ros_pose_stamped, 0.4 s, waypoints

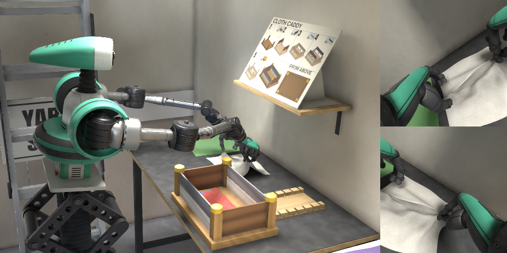R 717 -1 863, 1 11 -99, 100 -2 1, 0, tips 12 54 117, 22 41 122, 5 62 122, -10 43 56, -22 42 51. L 717 164 862, 0 -11 -99, -100 1 0, 44, tips 15 -17 125, 24 -76 126, 6 -76 125, -10 -40 66, -21 -39 60. Base. Camera -215 -1569 1660, 37 87 -34, 92 -38 2
right_pose: {position: {x: 0.7170, y: -0.0013, z: 0.8632}, orientation: {x: -0.712, y: -0.700, z: -0.043, w: 0.037}}
right_gripper: {position: 0.0000}
right_thumb: {thumb_x: 0.0118, thumb_y: 0.0542, thumb_z: 0.1172}
right_index: {index_x: 0.0218, index_y: 0.0410, index_z: 0.1222}
right_middle: {middle_x: 0.0053, middle_y: 0.0618, middle_z: 0.1221}
right_ring: {ring_x: -0.0098, ring_y: 0.0426, ring_z: 0.0557}
right_little: {little_x: -0.0219, little_y: 0.0416, little_z: 0.0510}
left_pose: {position: {x: 0.7171, y: 0.1641, z: 0.8617}, orientation: {x: 0.701, y: -0.711, z: 0.038, w: 0.037}}
left_gripper: {position: 0.0440}
left_thumb: {thumb_x: 0.0151, thumb_y: -0.0172, thumb_z: 0.1246}
left_index: {index_x: 0.0236, index_y: -0.0762, index_z: 0.1256}
left_middle: {middle_x: 0.0063, middle_y: -0.0761, middle_z: 0.1251}
left_ring: {ring_x: -0.0098, ring_y: -0.0404, ring_z: 0.0661}
left_little: {little_x: -0.0212, little_y: -0.0391, little_z: 0.0595}
base: {forward: 0.0000, left: 0.0000, turn_left: 0.000}

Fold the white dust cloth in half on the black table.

right_pose: {position: {x: 0.7170, y: -0.0014, z: 0.8631}, orientation: {x: -0.712, y: -0.700, z: -0.043, w: 0.037}}
right_thumb: {thumb_x: 0.0192, thumb_y: 0.0711, thumb_z: 0.1060}
right_index: {index_x: 0.0169, index_y: 0.0292, index_z: 0.1154}
right_middle: {middle_x: 0.0052, middle_y: 0.0528, middle_z: 0.1181}
right_ring: {ring_x: -0.0107, ring_y: 0.0424, ring_z: 0.0559}
right_little: {little_x: -0.0216, little_y: 0.0416, little_z: 0.0511}
left_pose: {position: {x: 0.7163, y: 0.1646, z: 0.8452}, orientation: {x: 0.701, y: -0.711, z: 0.038, w: 0.037}}
left_gripper: {position: 0.0439}
left_thumb: {thumb_x: 0.0152, thumb_y: -0.0172, thumb_z: 0.1247}
left_index: {index_x: 0.0233, index_y: -0.0754, index_z: 0.1255}
left_middle: {middle_x: 0.0060, middle_y: -0.0760, middle_z: 0.1250}
left_ring: {ring_x: -0.0098, ring_y: -0.0404, ring_z: 0.0662}
left_little: {little_x: -0.0209, little_y: -0.0395, little_z: 0.0597}
base: {forward: -0.0001, left: -0.0002, turn_left: 0.000}
